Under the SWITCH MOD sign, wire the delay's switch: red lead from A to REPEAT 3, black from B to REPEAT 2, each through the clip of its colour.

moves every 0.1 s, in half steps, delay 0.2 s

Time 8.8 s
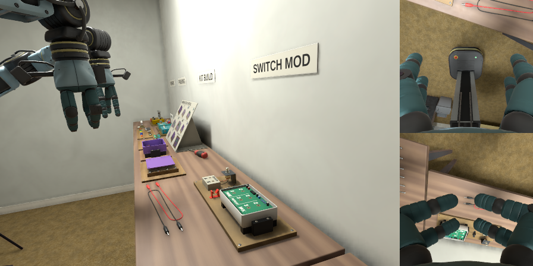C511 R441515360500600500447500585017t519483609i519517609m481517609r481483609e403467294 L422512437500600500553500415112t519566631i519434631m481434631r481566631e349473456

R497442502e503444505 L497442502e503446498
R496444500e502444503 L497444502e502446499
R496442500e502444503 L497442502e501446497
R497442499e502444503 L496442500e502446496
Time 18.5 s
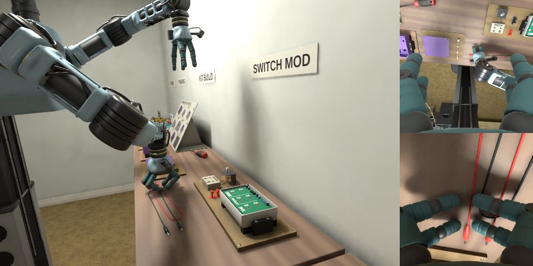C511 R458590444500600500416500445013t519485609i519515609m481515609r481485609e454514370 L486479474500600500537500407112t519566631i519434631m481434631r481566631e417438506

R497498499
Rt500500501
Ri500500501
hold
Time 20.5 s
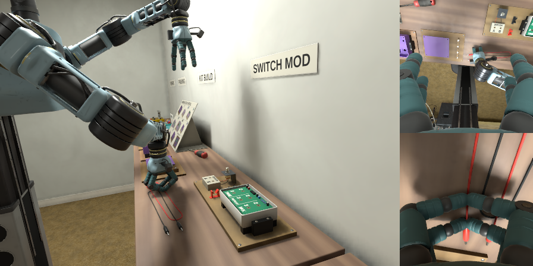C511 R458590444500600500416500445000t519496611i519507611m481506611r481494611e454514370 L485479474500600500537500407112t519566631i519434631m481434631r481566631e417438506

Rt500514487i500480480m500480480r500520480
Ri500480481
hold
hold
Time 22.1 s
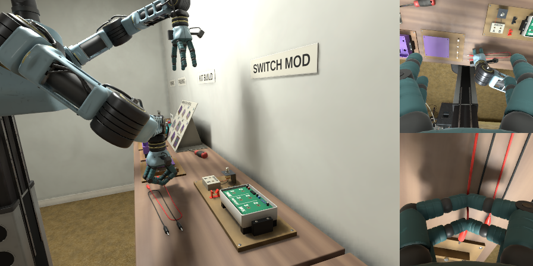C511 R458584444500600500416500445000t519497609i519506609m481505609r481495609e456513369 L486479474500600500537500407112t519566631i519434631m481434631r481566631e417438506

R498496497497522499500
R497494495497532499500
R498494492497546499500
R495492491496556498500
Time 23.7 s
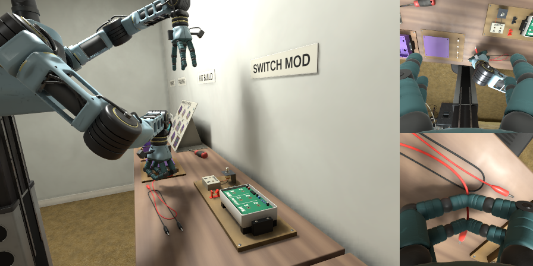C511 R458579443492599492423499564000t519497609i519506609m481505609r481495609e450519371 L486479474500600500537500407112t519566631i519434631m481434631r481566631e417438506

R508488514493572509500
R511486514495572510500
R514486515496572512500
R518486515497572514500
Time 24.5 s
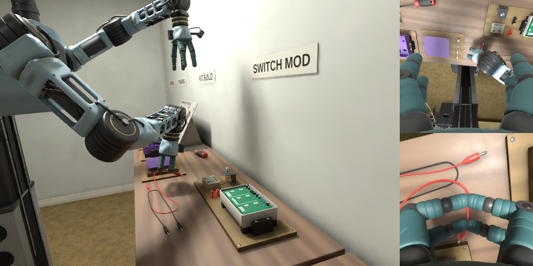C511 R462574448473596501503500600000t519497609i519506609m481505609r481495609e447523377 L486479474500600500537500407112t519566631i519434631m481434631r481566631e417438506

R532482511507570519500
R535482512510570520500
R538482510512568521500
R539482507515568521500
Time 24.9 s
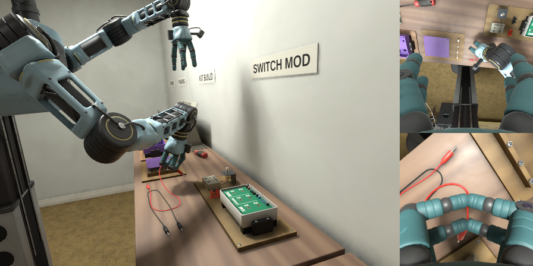C511 R468571451465592517543499590000t519497609i519506609m481505609r481495609e445524377 L486479474500600500537500407112t519566631i519434631m481434631r481566631e417438506

R543480505517568520500
R543480502521566520500
R547478500526566520500
R547478497529564517500
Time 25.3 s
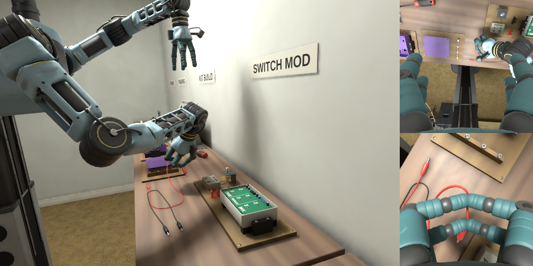C511 R475568452466585540575499566000t519497609i519506609m481505609r481495609e442526374 L486479474500600500537500407112t519566631i519434631m481434631r481566631e417438506

R550478493534562517500
R548478490537560515500
R548476487542558512500
R549476485546556510500
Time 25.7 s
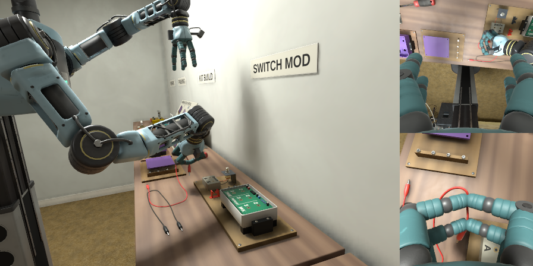C511 R484564452476572566594499535000t519497609i519506609m481505609r481495609e436529369 L486479474500600500537500407112t519566631i519434631m481434631r481566631e417438506

R548474483549552508500
R546476479553550503500
R545478478556546499500
R542480477556542497500
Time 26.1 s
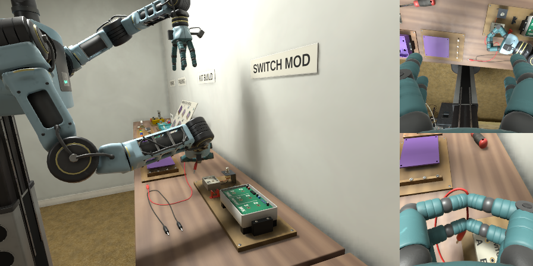C511 R492560450494553585600499508000t519497609i519506609m481505609r481495609e429532367 L486479474500600500537500407112t519566631i519434631m481434631r481566631e417438506

R537488476554534496500
R532494479548528494500
R523502484538522493500
R516504488529516494500
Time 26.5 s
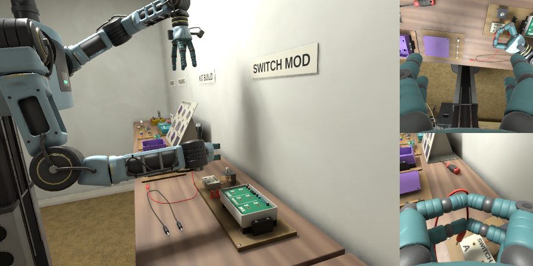C511 R500557446515523596599499484000t519497609i519506609m481505609r481495609e419536369 L485479474500600500537500407112t519566631i519434631m481434631r481566631e417438506

R508506493519510496500
R503506498
R500506500
R498504501502500499500
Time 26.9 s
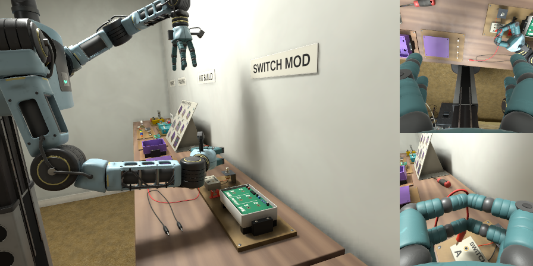C511 R503557444525506597597500475000t519497609i519506609m481505609r481495609e416537374 L486479474500600500537500407112t519566631i519434631m481434631r481566631e417438506

hold
hold
hold
R496500500500500496500
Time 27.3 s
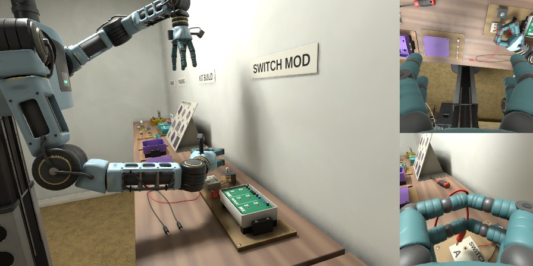C511 R503558444525505597597500475000t519497609i519506609m481505609r481495609e417537375 L486479474500600500537500407112t519566631i519434631m481434631r481566631e417438506

R496502500500500488500
R494506501503500477500
R494510501502500468500
R492514502503500463500
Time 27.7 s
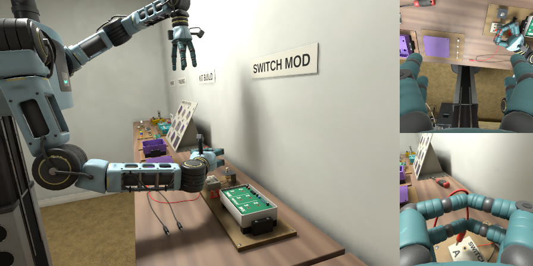C511 R503558444525504597597494475000t519497609i519506609m481505609r481495609e416537375 L486479474500600500537500407112t519566631i519434631m481434631r481566631e417438506

R492518502502500464500
R494516501502500473500
R496514500501500483500
R496512500
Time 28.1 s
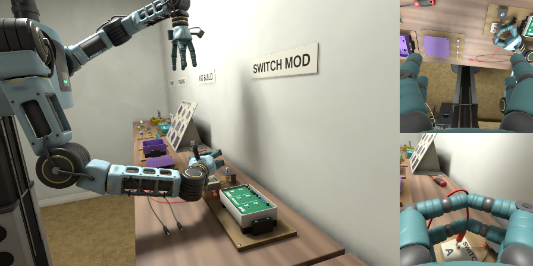C511 R502561444525498597594477475000t519497609i519506609m481505609r481495609e417537378 L486479474500600500537500407112t519566631i519434631m481434631r481566631e417438506

hold
hold
hold
Rt500511490i500483485m500483485r500516485
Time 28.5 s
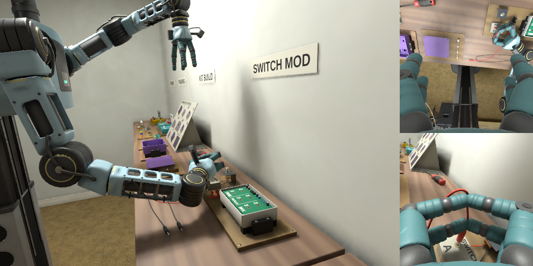C511 R502563444525496597593473475000t519497609i519506609m481505609r481495609e418537379 L486479474500600500537500407112t519566631i519434631m481434631r481566631e417438506

R498500501t500509493i500486489m500487489r500513489
Rt500507495i500489492m500489492r500511492
hold
Rt500509493i500487489m500487489r500513489
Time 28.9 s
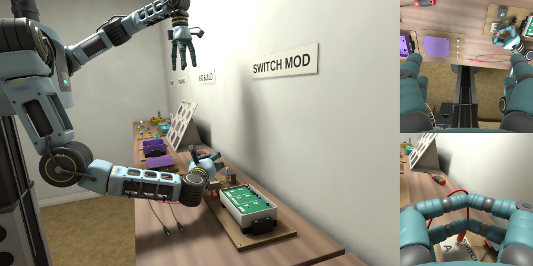C511 R502563444525496597593473475000t519497609i519506610m481505610r481495610e418537379 L485479474500600500537500407112t519566631i519434631m481434631r481566631e417438506

Rt500510492i500485488m500486488r500514488
R496502500t500511491i500483486m500484486r500516486
Rt500512489i500482483m500482483r500517483
R495504499t500513488i500481481m500481481r500519481
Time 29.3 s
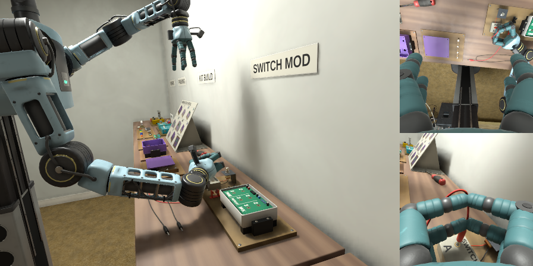C511 R502563444525496597593473475000t519497610i519506610m481506610r481495610e418537379 L485479474500600500537500407112t519566631i519434631m481434631r481566631e417438506

R495506499t500514487i500480480m500480480r500520480
R495508499
R496512500t500513488r500519480
R497514499
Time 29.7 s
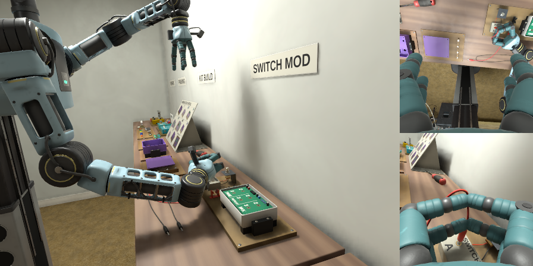C511 R502564444525496597593473475000t519497609i519506610m481506610r481495610e418537379 L485479474500600500537500407112t519566631i519434631m481434631r481566631e417438506

R498516501
R497518499
R497520499
R499522498
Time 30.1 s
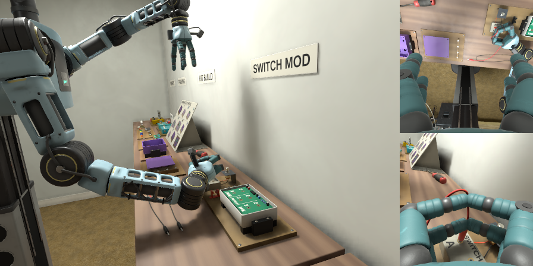C511 R501565444525496597593472475000t519497609i519506610m481506610r481495610e419537379 L485479474500600500537500407112t519566631i519434631m481434631r481566631e417438506

R500522500
R500524500
R500528500t500512489i500481482m500481482r500518482
R500530500t500511490i500483485m500483484r500515485
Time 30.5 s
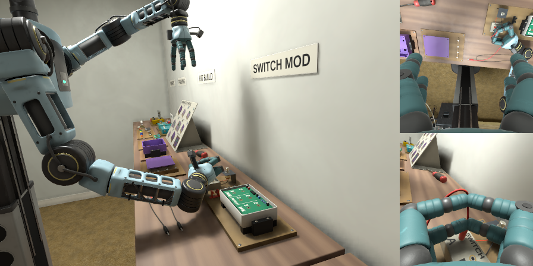C511 R501567444525495597593472475000t519497609i519506610m481505610r481496610e420536380 L485479474500600500537500407112t519566631i519434631m481434631r481566631e417438506

R500534500t500509492i500485488m500486487r500513488
R501538502t500507494i500488491m500488490r500510491
R504504502499500503500t500506496i500491494m500491493r500507494
R508504502500500500500t500504498i500494496m500493496r500504497
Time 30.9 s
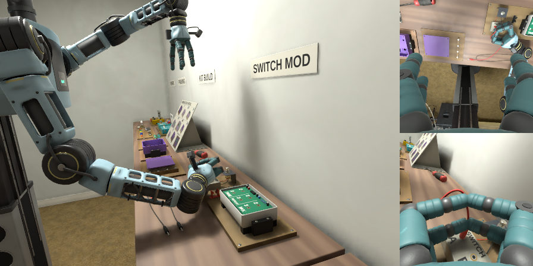C511 R501567444525495597592471475000t519497609i519506610m481506610r481496610e421536380 L484478474500600500537500407112t519566631i519434631m481434631r481566631e417438506

L511504503
R505504501
hold
hold
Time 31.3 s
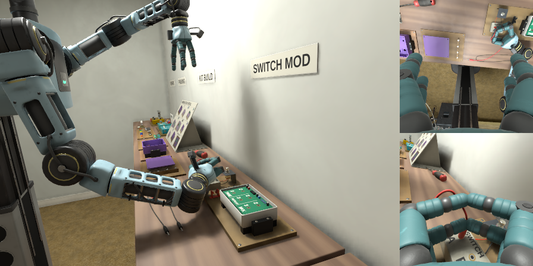C511 R501567444525496597592471475000t519496610i519507610m481505609r481495610e420537380 L485479474500600500537500407112t519566631i519434631m481434631r481566631e417438506

R501500502500500500500
hold
hold
hold
R501504502t500504497i500494496m500496497
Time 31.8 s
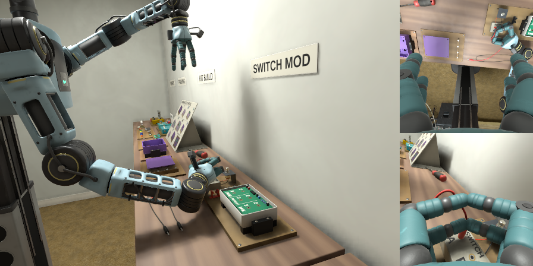C511 R501567444525496597592471475000t519496610i519507610m481505609r481495610e420537380 L485479474500600500537500407112t519566631i519434631m481434631r481566631e417438506

R501506502502498499500t500498498i500499497m500501498r500499498
Rt500489499i500508498m500510499r500491499
R503506501500500500500t500486499i500512499m500514500r500486500
Rt500488500m500514501r500486500
